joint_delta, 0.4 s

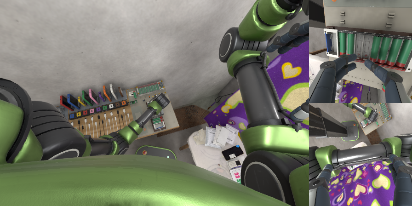R joints -3 76 130 -2 114 2, 270 -206 1622, 0 0 -100, 100 0 0, 126, tips 0 -75 146, 12 74 147, -12 74 147. L joints -31 1 86 -24 -72 -118, 425 32 907, -20 -10 -97, 88 43 -22, 17, tips 0 18 145, 12 -17 146, -12 -17 146. Torso joints 832. Base. Head 10 66. Camera 92 10 1814, 40 7 -91, 17 -99 0

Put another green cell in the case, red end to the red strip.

R499502502499497501500 L514650301445576531502t500501501i500499501m500499501 B500500500 E500500
